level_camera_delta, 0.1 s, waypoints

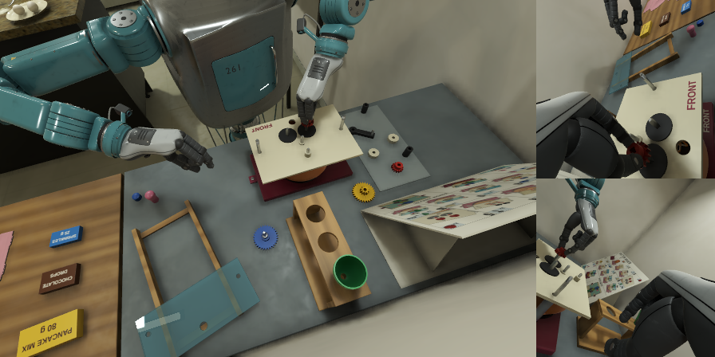R -171 402 267, 49 87 -8, 86 -50 -14, 15, tips 15 26 124, 15 68 125, 7 44 74. L 61 432 413, 0 100 -3, 46 2 89, 2, tips 15 -34 124, 16 -58 125, 7 -45 63. Base. Camera 603, -7 87 49, 100 8 0

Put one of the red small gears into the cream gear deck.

R500500500500500500500t500500500i500500500m500500500 L500505500503500500498t501489497i502510496m500500500 B500500500
